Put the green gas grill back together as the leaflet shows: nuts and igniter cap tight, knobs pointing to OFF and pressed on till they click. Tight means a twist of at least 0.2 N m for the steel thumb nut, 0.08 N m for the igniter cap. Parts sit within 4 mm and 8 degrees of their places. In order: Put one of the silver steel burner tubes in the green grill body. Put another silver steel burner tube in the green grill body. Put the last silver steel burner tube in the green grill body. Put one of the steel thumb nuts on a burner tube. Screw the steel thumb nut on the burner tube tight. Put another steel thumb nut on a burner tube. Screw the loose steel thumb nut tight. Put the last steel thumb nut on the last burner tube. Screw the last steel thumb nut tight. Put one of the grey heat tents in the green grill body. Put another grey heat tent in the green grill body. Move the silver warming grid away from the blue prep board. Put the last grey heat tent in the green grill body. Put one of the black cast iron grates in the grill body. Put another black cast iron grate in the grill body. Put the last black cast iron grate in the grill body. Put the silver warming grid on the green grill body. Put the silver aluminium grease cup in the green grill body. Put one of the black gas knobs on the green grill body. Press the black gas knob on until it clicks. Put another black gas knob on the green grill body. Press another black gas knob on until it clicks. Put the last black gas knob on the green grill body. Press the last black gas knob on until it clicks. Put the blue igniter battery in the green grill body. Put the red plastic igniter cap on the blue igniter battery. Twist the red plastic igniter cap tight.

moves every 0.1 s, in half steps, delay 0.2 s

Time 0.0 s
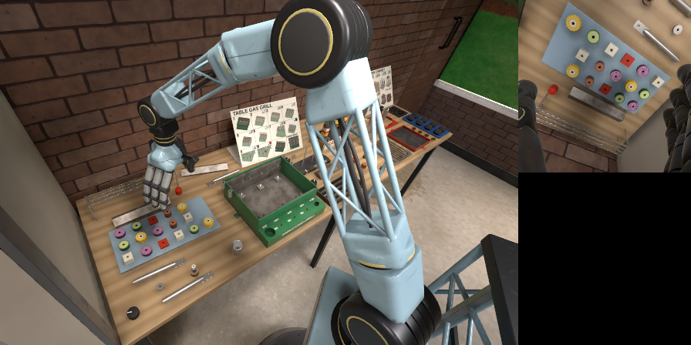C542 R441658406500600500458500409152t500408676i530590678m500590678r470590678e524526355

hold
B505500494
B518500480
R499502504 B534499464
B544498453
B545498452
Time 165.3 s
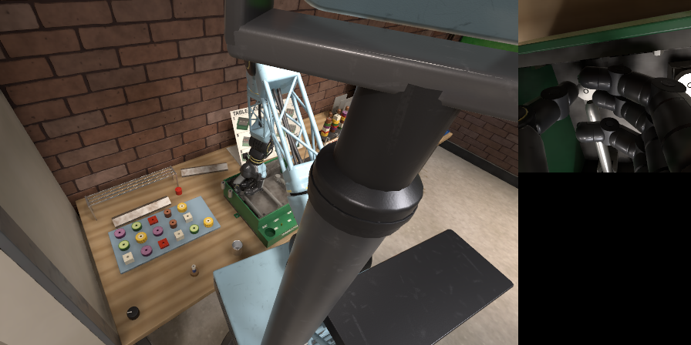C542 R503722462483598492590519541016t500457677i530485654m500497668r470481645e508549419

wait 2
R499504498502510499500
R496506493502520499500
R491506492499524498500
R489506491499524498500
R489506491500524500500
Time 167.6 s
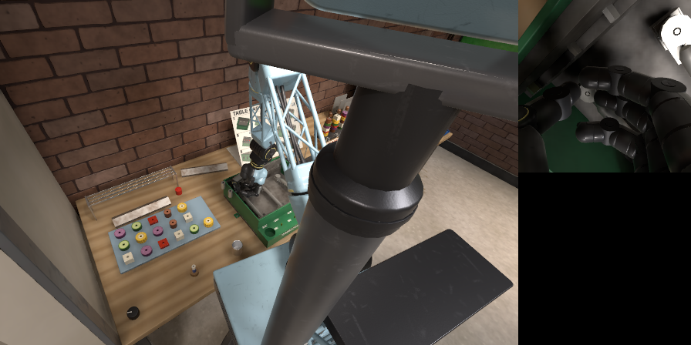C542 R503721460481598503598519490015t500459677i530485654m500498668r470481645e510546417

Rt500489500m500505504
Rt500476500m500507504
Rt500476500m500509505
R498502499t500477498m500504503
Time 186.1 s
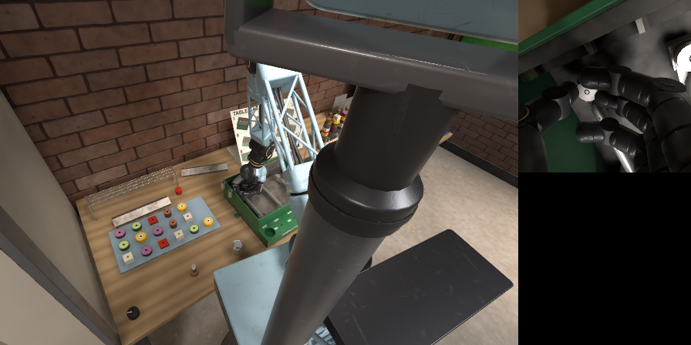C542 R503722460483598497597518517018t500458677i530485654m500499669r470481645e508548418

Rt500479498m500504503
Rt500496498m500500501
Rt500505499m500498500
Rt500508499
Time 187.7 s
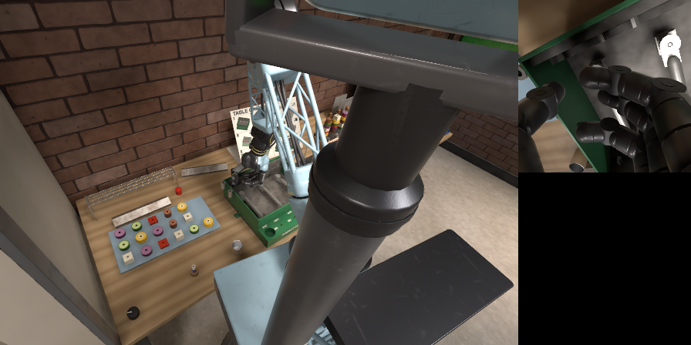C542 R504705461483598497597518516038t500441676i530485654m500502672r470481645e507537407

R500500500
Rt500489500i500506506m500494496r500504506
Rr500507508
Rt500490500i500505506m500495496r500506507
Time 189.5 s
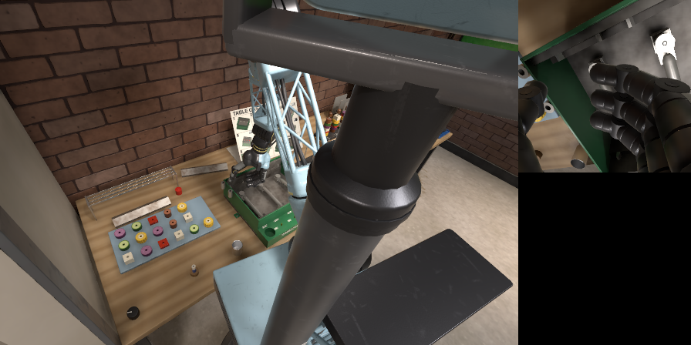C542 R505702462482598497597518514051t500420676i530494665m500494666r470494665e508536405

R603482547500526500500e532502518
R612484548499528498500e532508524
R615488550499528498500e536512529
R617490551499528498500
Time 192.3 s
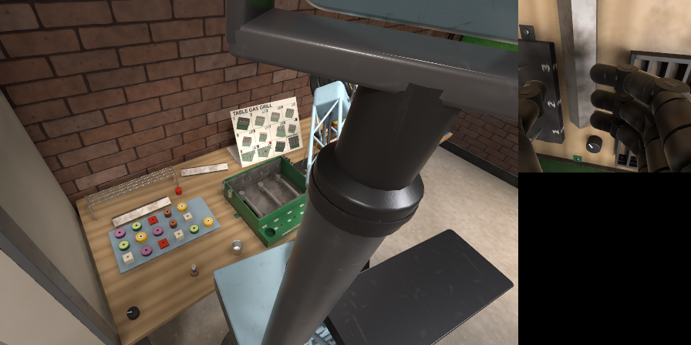C542 R628713515491599512561515422051t500420676i530494665m500495666r470494665e562580445

hold
Rt500496500
hold
hold
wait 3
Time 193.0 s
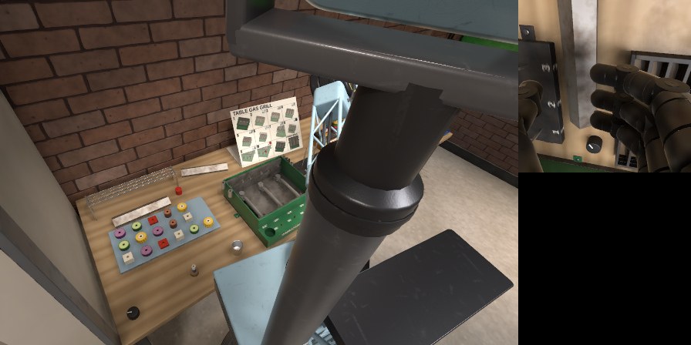C542 R628713515491599512561515422056t500415676i530494665m500495666r470494665e562580445

hold
R499500475492500494500
R496500449482500487500
R493498433476500482500
R494500423473498481500
R497502418473498479500
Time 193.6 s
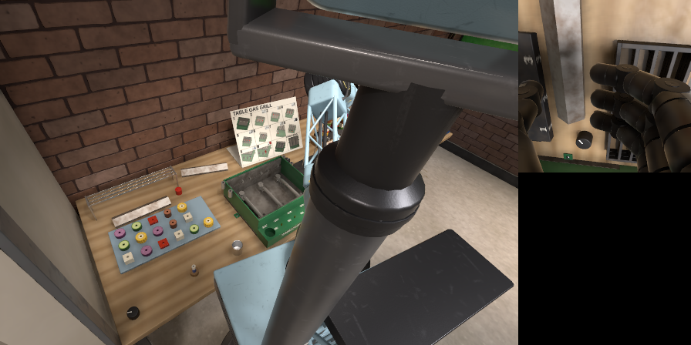C542 R628713508497600504561505421056t500415676i530494665m500495666r470494665e557579445

R495506420472500477500
R494524437478500481500
R497544455484500488500
R500550473490500495500
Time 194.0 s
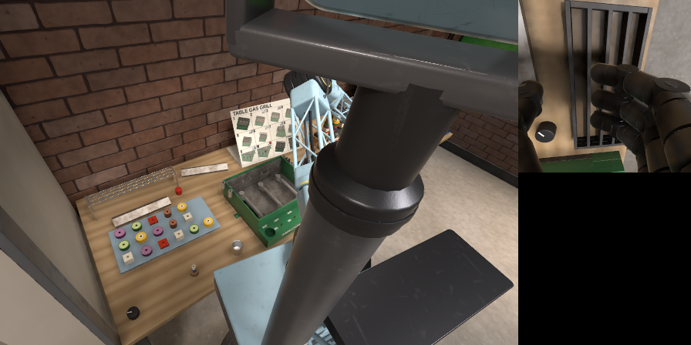C542 R627714491512598486561482423056t500415676i530494665m500495666r470494665e543580446

R499538490
R499520498
hold
hold
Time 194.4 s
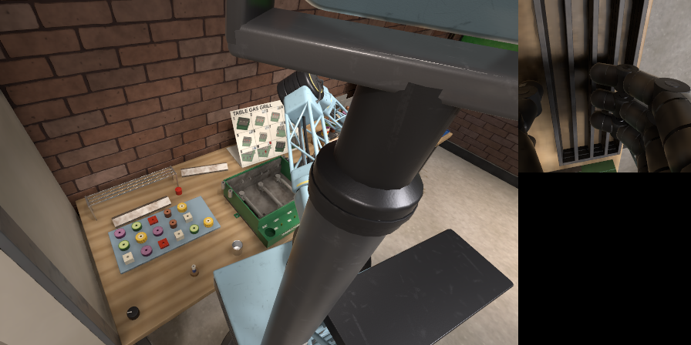C542 R627723486515597481560476424056t500415676i530494665m500495666r470494665e539588448

hold
R501500498
R502500493e492504500
R504498491e492504500
R505498490499500498500e500498500
R508500491e504496499
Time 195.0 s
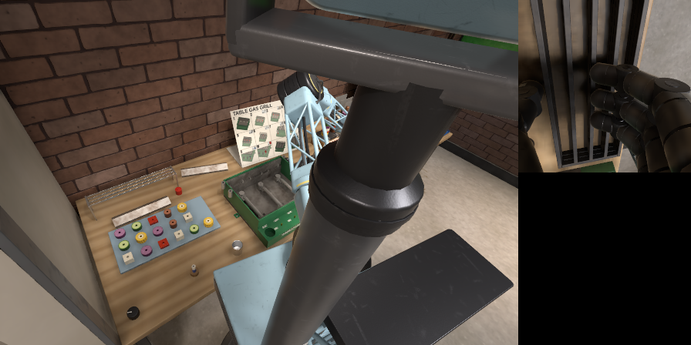C542 R628723486515597481560476424056t500415676i530494665m500495666r470494665e538589448

R508500491t500498500e504496499
R507500490t500498500e506498500
R509500489t500498501e504500501
R509500489t500501501
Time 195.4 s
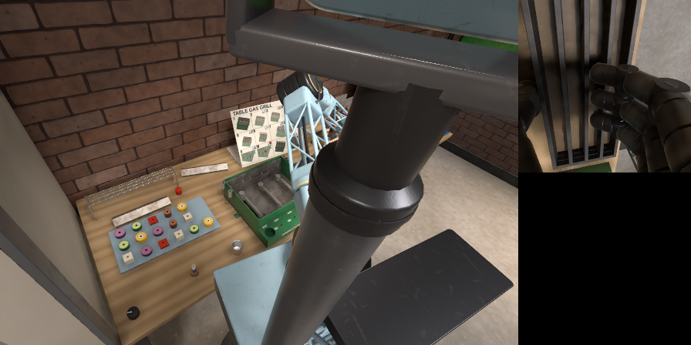C542 R629723484516597481560475424060t500412675i530494665m500495666r470494665e539588448

R507500490t500506503
R509502489t500512504
R509502489t500516504
R509500487
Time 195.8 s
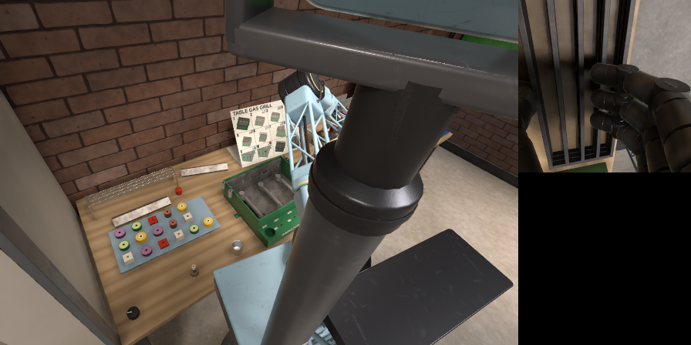C542 R630723483515597481560475424065t500406674i530494665m500495666r470494665e540587448

R508502485t500515503
R507502490t500512502
Rt500506502
Rt500499501
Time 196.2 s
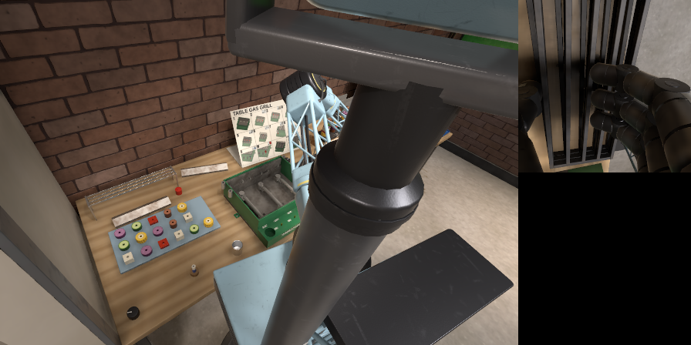C542 R631723481515597481560476424055t500416676i530494665m500495666r470494665e541586448

Rt500497501
Rt500496500
R495492506500500500500t500494499
R489472518501500502500t500491497
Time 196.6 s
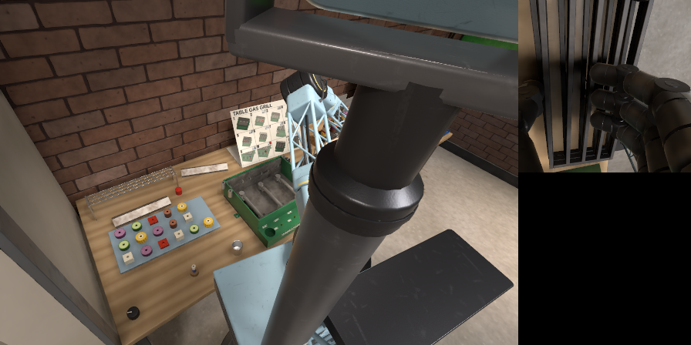C542 R632723480515597481560476424056t500416676i530494665m500495666r470494665e541586448

R487458533506500505500t500496498
R491456548514500511500t500502500
R500472563519500515500t500506501
R503496574522500519500
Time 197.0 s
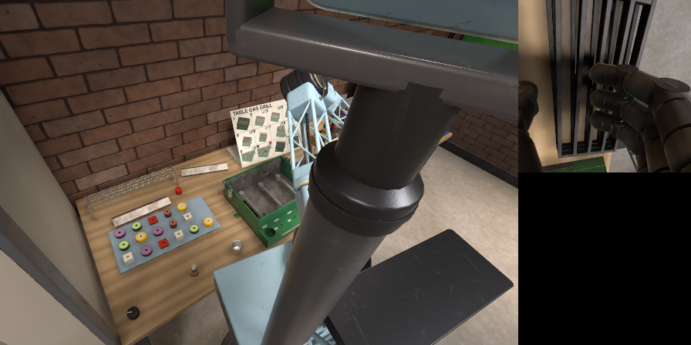C542 R630718484514598483561478423063t500408674i530494665m500495666r470494665e541583446

R503514580522500519500
R503520582524500518500
R503528574524500518500e564522504
R503540560519500515500e558530506
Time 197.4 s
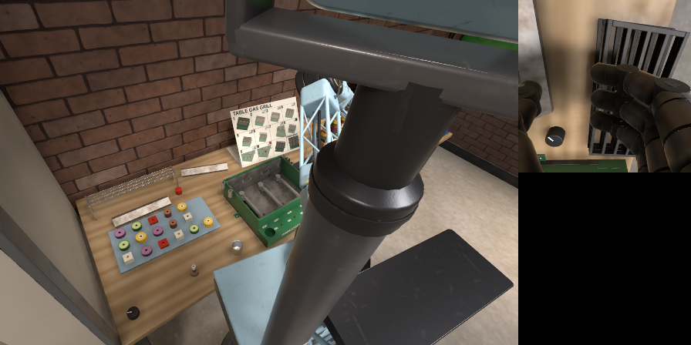C542 R630716499502600497562497422057t500414675i530494665m500495666r470494665e553579445

R502546541514500511500e546534507
R501542518e528524504
R501530502e513514502
R500514500
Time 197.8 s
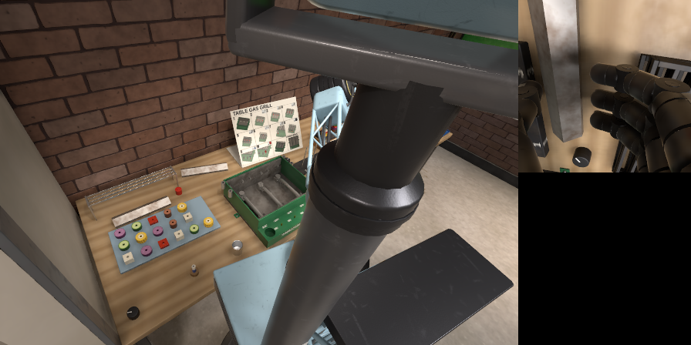C542 R630723513491599510562513422057t500414675i530494665m500495666r470494665e564586447

R500504500
hold
hold
R500500500
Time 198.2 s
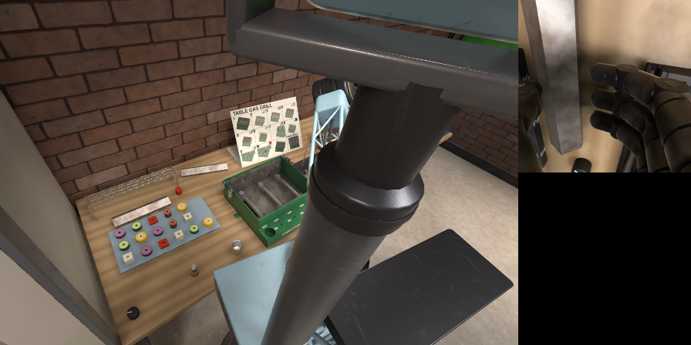C542 R630728513491599511561514422057t500414675i530494665m500495666r470494665e566588447

R500502500
R500504500
R500506500
R500506500
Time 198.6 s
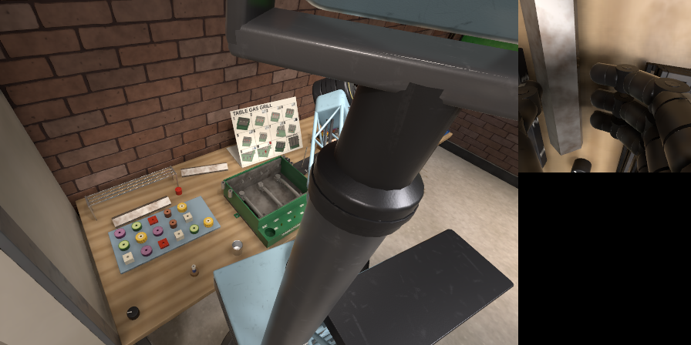C542 R630728513491599511561515422057t500414675i530494665m500495666r470494665e566588447

R500506500
Rt500498500
R500506500t500496500
R500500500t500496500
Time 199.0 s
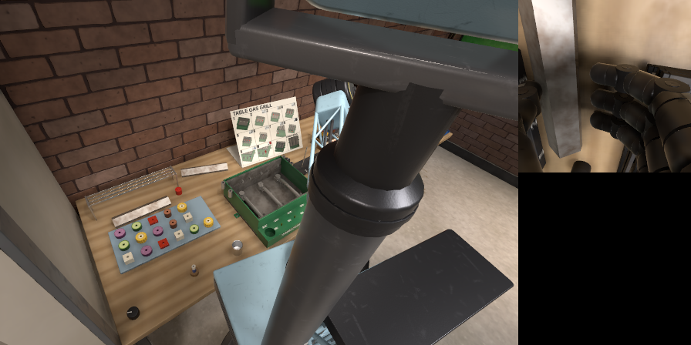C542 R630729513491599511561515422058t500414675i530494665m500495666r470494665e566589447

Rt500496499
Rt500499500
Rt500504501
Rt500505501
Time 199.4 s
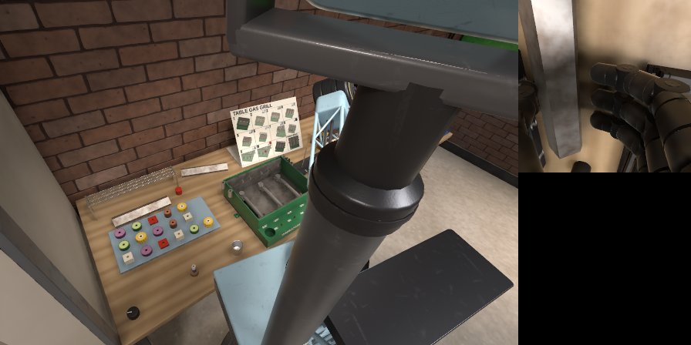C542 R630729513491599511561515422063t500409675i530494665m500495666r470494665e567589448

Rt500505501
R499498498t500503500
R503498495
R504500493t500500499
R506500492t500498499
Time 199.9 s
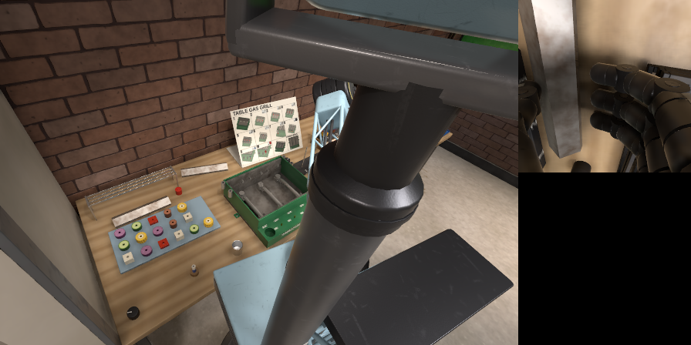C542 R630729513491599511561515422058t500413675i530494665m500495666r470494665e566589447

Rt500497500
R499498502
R493500510
R486502517502500499500t500503501
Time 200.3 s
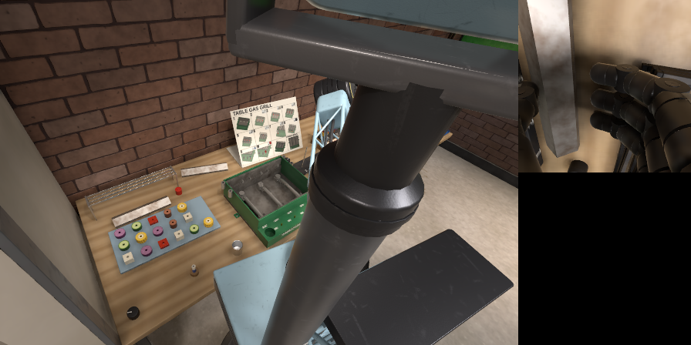C542 R631729512491599511561515422061t500410674i530494665m500495666r470494665e567588447

R486502517t500504501
R490500509t500504501
hold
hold
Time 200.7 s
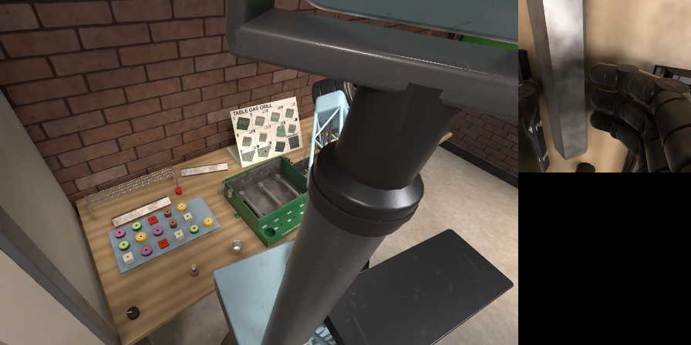C542 R629729515491599512561515422059t500412675i530494665m500495666r470494665e566589448

Rt500501500
R500502500t500501500
R502508499
R502510499
R503508495t500499500
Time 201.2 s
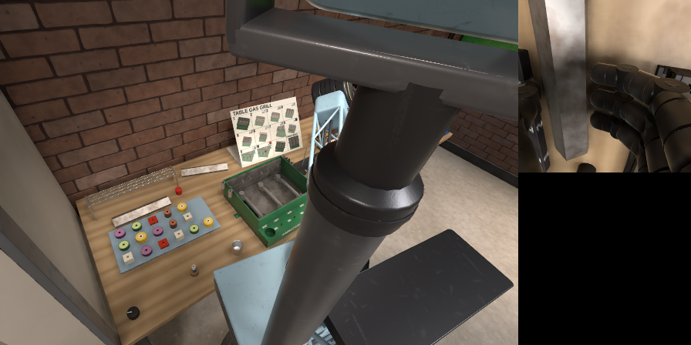C542 R628730515491599512561515422057t500414676i530494665m500495666r470494665e566589448

R504508493t500498500
R506506492t500498500
hold
R500502500t500502501
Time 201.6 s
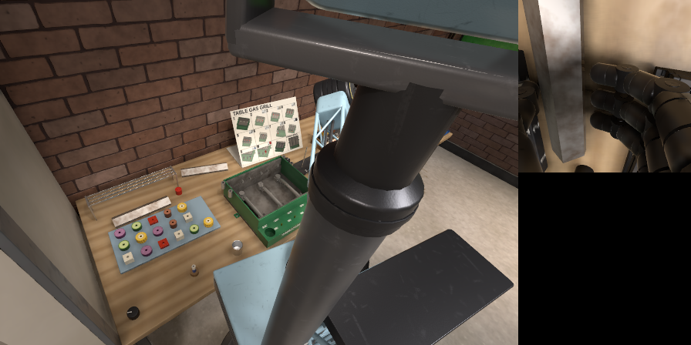C542 R629731515490599513561516423061t500410674i530494665m500495666r470494665e567589448

R495500506t500503501
Rt500505502
Rt500504501
Rt500503500
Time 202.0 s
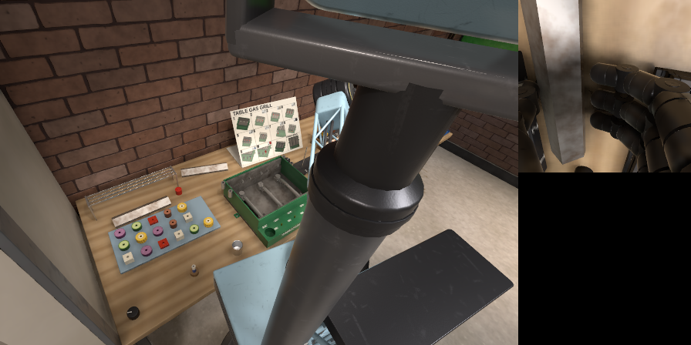C542 R629731515491599513561516423059t500412675i530494665m500495666r470494665e567590448

Rt500501500
R501502498t500500499
R505502494t500498499
R506500492498500501500t500497499
R506498492t500498500
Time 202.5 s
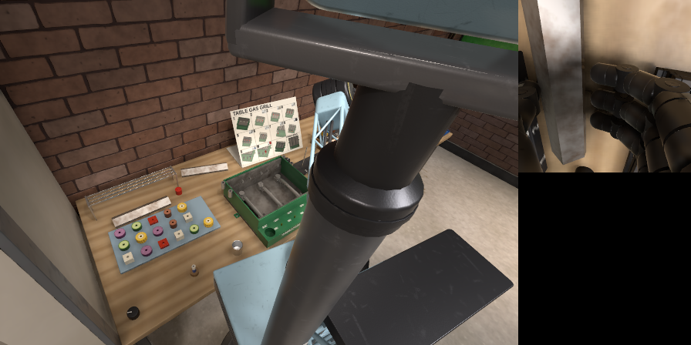C542 R629731515491599512561516423059t500412674i530494665m500495666r470494665e567590448

R506498492t500500501
R503500495t500503503
Rt500506504
Rt500509504
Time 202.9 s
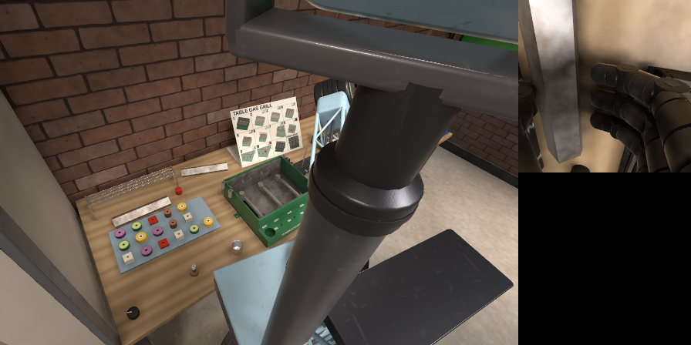C542 R630731513490599512561515422063t500408674i530494665m500495666r470494665e567590448

Rt500511503
R501502498t500510502
R505502494t500506500
R506504492t500503498
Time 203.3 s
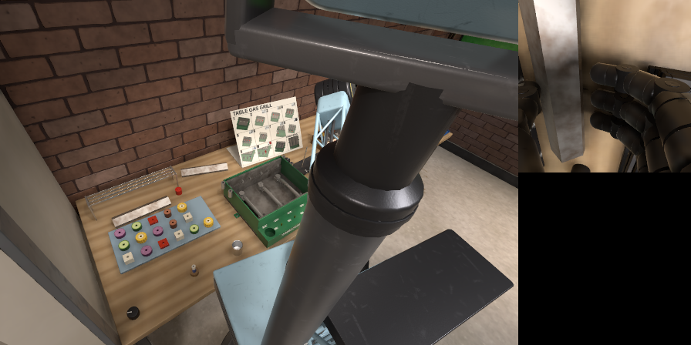C542 R630731513490599512561516423058t500413676i530494665m500495666r470494665e568589447

R508504491t500500498
R504500493t500497498
R503498495t500494499r500501501
R499494498t500499501r500502502
